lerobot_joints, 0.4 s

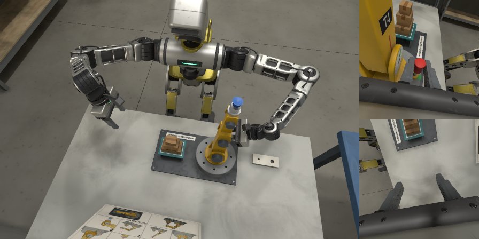R joints 116 47 -84 83 -65 108 -45, 454 -232 283, 0 21 -98, 100 -2 0, 70. L joints 110 73 -120 108 -24 57 -85, 392 182 131, -2 -88 -47, -100 2 0, 20. Torso joints 246. Base. Camera 809 73 973, -48 -9 -87, -16 99 -1
{"right_j1.pos": 115.8, "right_j2.pos": 46.9, "right_j3.pos": -84.4, "right_j4.pos": 82.6, "right_j5.pos": -64.8, "right_j6.pos": 107.9, "right_j7.pos": -44.8, "right_grip.pos": 64, "left_j1.pos": 110.5, "left_j2.pos": 73.5, "left_j3.pos": -119.7, "left_j4.pos": 108.2, "left_j5.pos": -23.9, "left_j6.pos": 56.8, "left_j7.pos": -84.9, "left_grip.pos": 18, "t1.pos": 245.7, "forward.pos": 0.0, "left.pos": 0.0, "turn_left.pos": 0.0}

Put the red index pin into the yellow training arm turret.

{"right_j1.pos": 115.8, "right_j2.pos": 46.9, "right_j3.pos": -84.4, "right_j4.pos": 82.6, "right_j5.pos": -64.8, "right_j6.pos": 107.9, "right_j7.pos": -44.8, "right_grip.pos": 64, "left_j1.pos": 109.6, "left_j2.pos": 72.6, "left_j3.pos": -119.6, "left_j4.pos": 108.5, "left_j5.pos": -23.8, "left_j6.pos": 55.6, "left_j7.pos": -85.3, "left_grip.pos": 0, "t1.pos": 245.7, "forward.pos": 0.0, "left.pos": 0.0, "turn_left.pos": 0.0}
